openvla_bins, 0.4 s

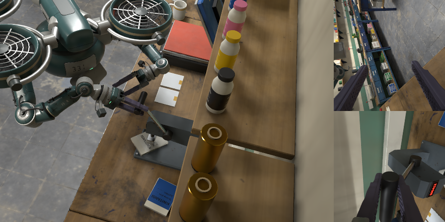R -89 -1 1287, 85 36 38, -52 44 73, 26. L -217 -91 1575, -87 49 -3, 23 46 86, 80. Camera 1366, 11 -61 -78

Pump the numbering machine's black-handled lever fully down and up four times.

96 139 154 113 173 91 0 128 128 128 128 128 128 255
